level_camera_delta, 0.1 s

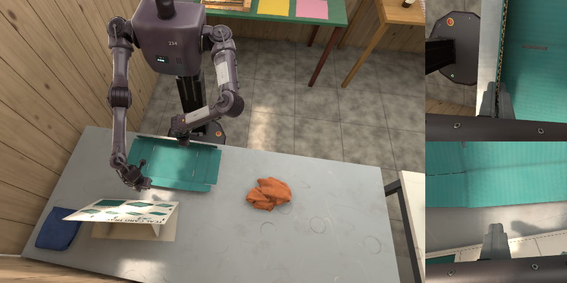R -384 1169 360, 0 100 0, 99 0 -15, 0. L -177 1189 633, 2 99 17, -16 17 -97, 2. Base. Camera 1231, -2 88 47, 100 3 0

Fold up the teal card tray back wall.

R500506502500500500501 L500501500500500500501 B500500500
